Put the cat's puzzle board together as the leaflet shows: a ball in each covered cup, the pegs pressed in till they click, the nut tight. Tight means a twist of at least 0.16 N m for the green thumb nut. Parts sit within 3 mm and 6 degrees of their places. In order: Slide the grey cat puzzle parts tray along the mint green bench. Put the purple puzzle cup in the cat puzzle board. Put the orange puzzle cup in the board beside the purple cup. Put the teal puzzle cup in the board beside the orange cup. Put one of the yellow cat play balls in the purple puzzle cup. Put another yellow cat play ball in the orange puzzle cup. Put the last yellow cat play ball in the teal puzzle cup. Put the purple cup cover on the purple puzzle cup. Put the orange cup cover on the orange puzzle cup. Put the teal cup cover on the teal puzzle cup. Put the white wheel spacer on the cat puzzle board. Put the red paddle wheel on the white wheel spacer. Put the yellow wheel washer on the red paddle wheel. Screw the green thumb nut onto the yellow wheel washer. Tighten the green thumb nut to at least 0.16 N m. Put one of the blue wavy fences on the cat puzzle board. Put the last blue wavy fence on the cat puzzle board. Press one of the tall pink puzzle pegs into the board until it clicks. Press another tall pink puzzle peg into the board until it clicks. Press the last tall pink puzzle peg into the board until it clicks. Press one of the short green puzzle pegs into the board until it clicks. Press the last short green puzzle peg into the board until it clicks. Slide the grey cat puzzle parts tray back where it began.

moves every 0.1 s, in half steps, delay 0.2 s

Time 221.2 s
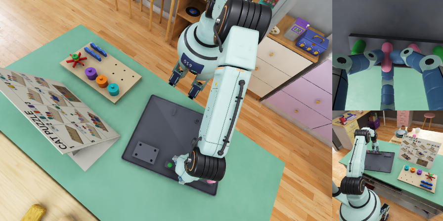C564 R539659259501600501570500429009t500486645i510506644m490506644e553555335

R498456503
R492456514
R483458527
R469468551
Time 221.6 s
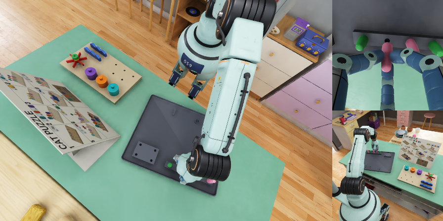C564 R539652260501600501571500429009t500486645i510506644m490506644e553551337

R455478573
R447486587
R444488592
R444492592
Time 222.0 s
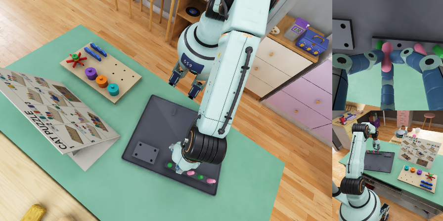C564 R533645270501600500571500429009t500486645i510506644m490506644e550539344

R444494592502502501500
R443496594
R443496594
R442496591
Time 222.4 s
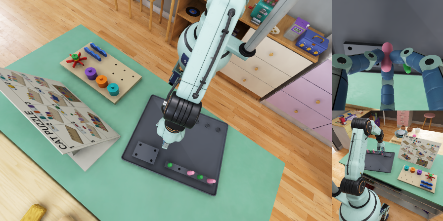C564 R520643290501600500570500429009t500486645i510506644m490506644e544527355

R442498591
R443500594
R444500592502502501500
R444500592
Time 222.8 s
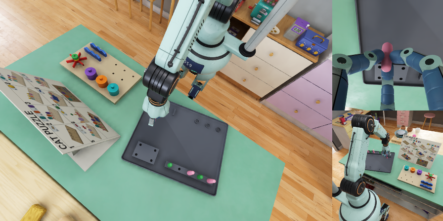C564 R507643310501600500570500428009t500486645i510506644m490506644e539520366

R443502594
R442502591
R443502594
R443504594
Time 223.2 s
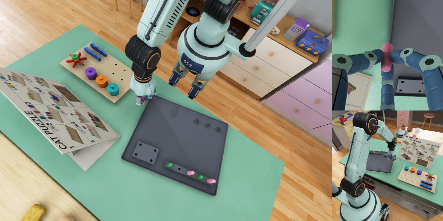C564 R496643328501600500569500428009t500486645i510506644m490506644e534516375

R444504592502502501500
R444506592
R441508593
R442510591
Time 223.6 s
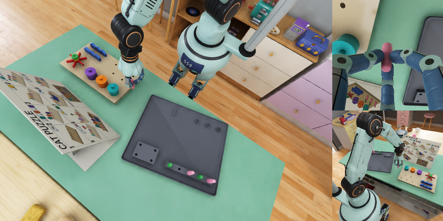C564 R481643351501600500569499427009t500486645i510506644m490506644e529515383

R441510593
R443512594i480487486
R445518591502502501500
R449522584
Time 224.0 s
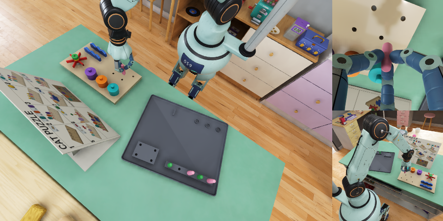C564 R468645371501600500569499427009t500486645i510506644m490506644e521516391

R456526569
R473528544
R488528520
R496518507
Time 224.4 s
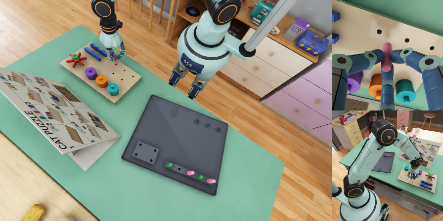C564 R457650389501600500568499427009t500486645i510506644m490506644e513520398

hold
hold
R501500498502500501500
hold
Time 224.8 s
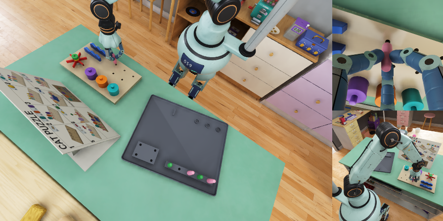C564 R455654392501600500568500427009t500486645i510506644m490506644e510523399

R500500500
hold
R502504501
R503508499501500503500
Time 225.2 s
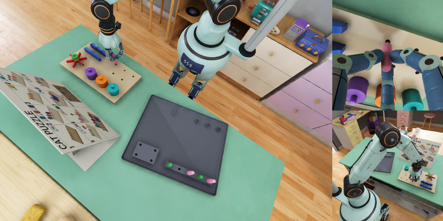C564 R455654391500600501568501427009t500486645i510506644m490506644e510523398

R502510497
R501510498
R500510500
R500510500
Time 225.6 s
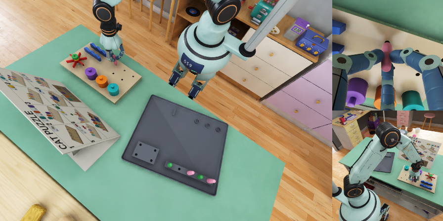C564 R456656391499600501568502427009t500486645i510506644m490506644e510523398

R500512500
R500514500
R500514500
R500516500
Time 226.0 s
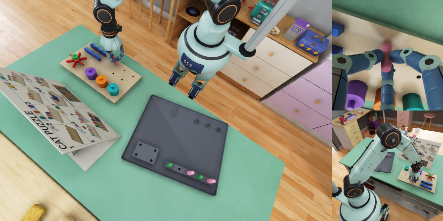C564 R456657391499600501568502427009t500486645i510506644m490506644e509524398

R500518500
R500520500
hold
hold
